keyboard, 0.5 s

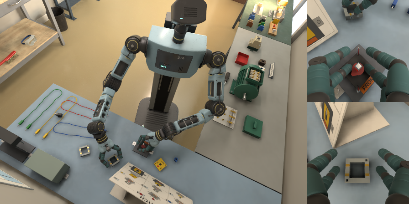R -124 1064 253, 41 70 -58, -81 0 -58, 72, tips 19 -44 131, 19 44 131, -19 44 131, -19 -44 131. L 35 1068 336, -68 70 -23, -33 -2 94, 27, tips 19 22 131, 19 -21 131, -19 -18 130, -19 19 131. Base. Camera 1119, 9 85 52, 99 -10 0

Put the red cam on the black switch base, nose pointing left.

R> r7 x1 L> d1 r24 w1 z4 middle 0 -4 1 ring 0 3 0
